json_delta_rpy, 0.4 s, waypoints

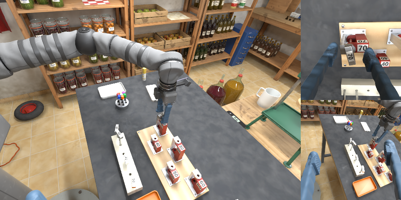R 282 -210 1256, 33 85 -41, 90 -15 42, 124. L 654 118 981, 0 0 -100, -2 -100 0, 51. Camera 446 -298 1510, 24 68 -69, 96 -28 6

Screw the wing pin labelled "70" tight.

{"left": {"position": {"x": 0.3, "y": 0.2, "z": -0.3}, "rotation": {"roll": 0.1, "pitch": -0.3, "yaw": 66.5}}}
